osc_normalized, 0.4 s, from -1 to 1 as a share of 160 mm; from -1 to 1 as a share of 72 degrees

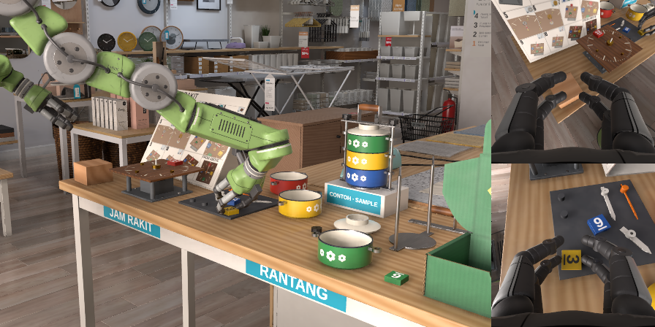R 554 -378 33, 25 66 -71, 93 -36 0, 25, tips 18 -21 147, 18 21 147, -18 21 146, -18 -28 147. L 559 204 197, 53 -59 -62, -74 -67 0, 21, tips 18 18 147, 18 -18 147, -18 -18 147, -18 18 147. Base. Camera -661 -1199 462, 82 52 -22, 54 -84 0

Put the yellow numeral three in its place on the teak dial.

[0.033, 0.143, 0.148, 0.001, 0.003, 0.014, 0.59, 0.000, 0.000, 0.000, 0.000, 0.000, 0.000, 0.000, -0.006, 0.002, 0.000, 0.028, 0.000, 0.002, -0.002, -0.001, 0.000, 0.000, 0.000, 0.66, 0.000, 0.000, 0.000, 0.000, 0.000, 0.000, 0.000, 0.000, 0.000, 0.000, 0.000, 0.000, 0.000, 0.000, 0.000]
